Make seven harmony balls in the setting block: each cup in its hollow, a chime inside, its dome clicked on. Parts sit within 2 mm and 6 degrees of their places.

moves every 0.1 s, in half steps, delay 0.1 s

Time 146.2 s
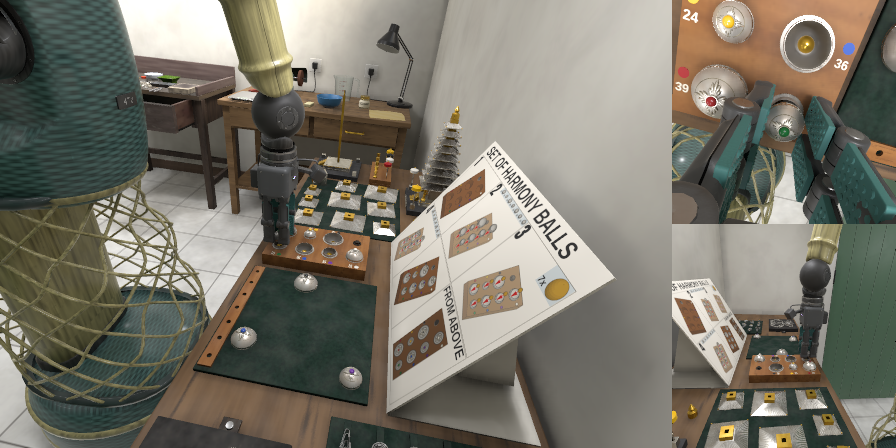C532 R478592390500600500485500401026e442420375

R500512500
R500508500
R500504500500500500510
R500502500500500500505
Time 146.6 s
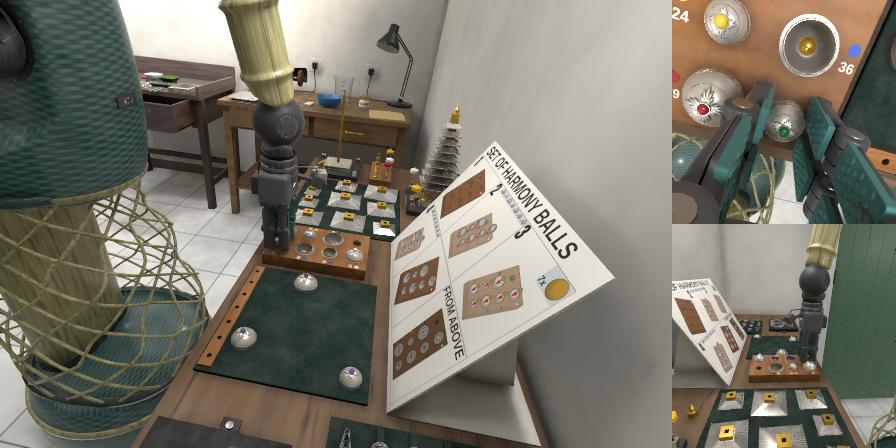C532 R478595390500600500485500401026e444422376

hold
hold
hold
hold
R500484500
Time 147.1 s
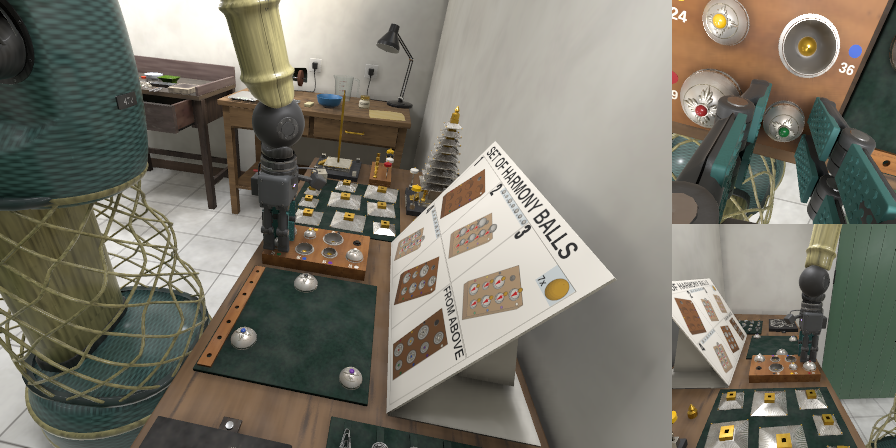C532 R478595390500600500485500401031e445422376

R500472500500500500482
R498480501
R498494501
hold
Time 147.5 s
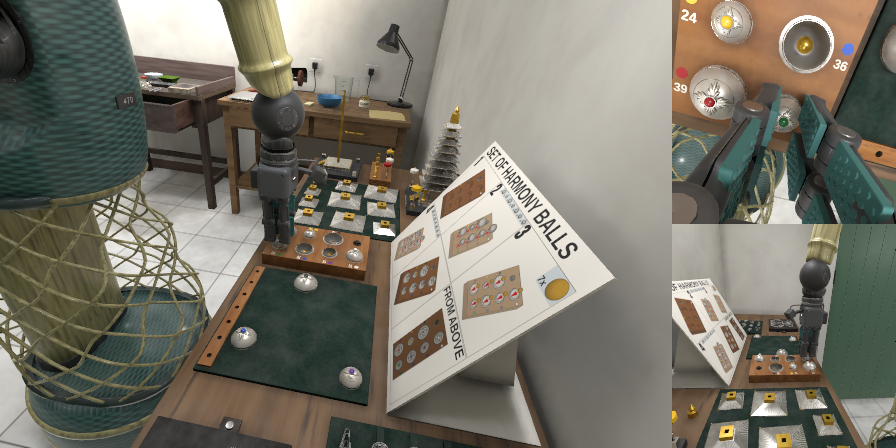C532 R478591390500600500485500401012e442420375

R500502500
R498508501
R500514500
hold
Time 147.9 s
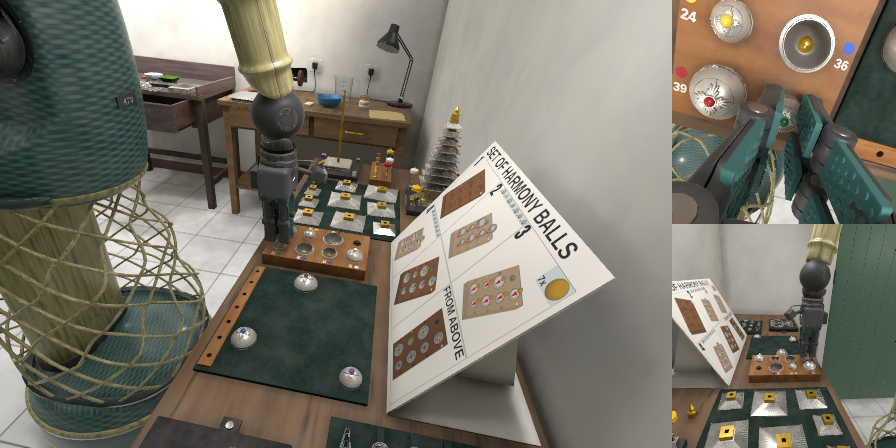C532 R478592390500600500485500401013e442420375

hold
hold
hold
R500510500
R500516500
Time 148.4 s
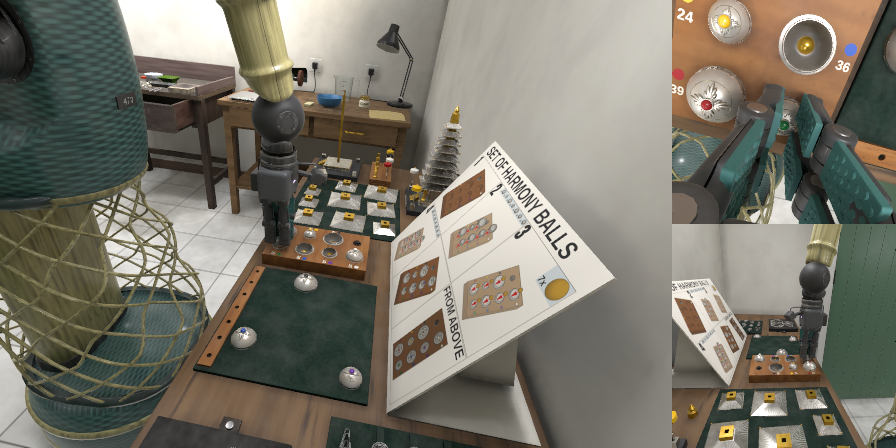C532 R478593390500600500485500401013e443421375

R500522500
R500524500
R500524500
hold
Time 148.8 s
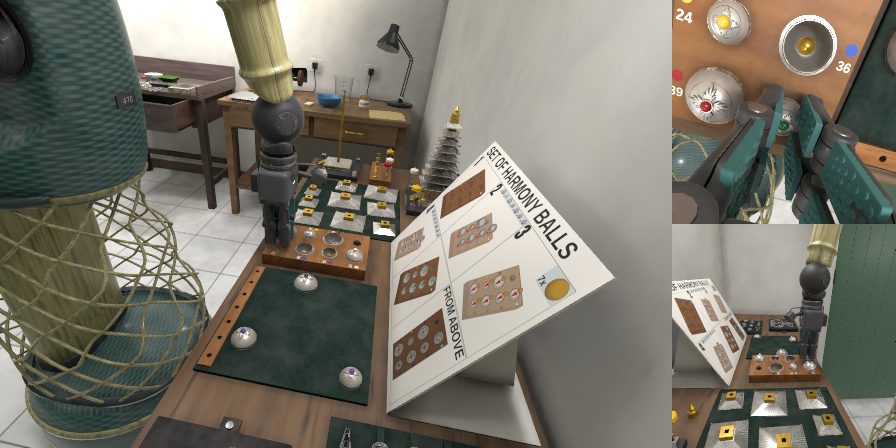C532 R478594390500600500485500401013e444421376

hold
R498512501
R499500498500500500503
R498478485
R495458466500500500517
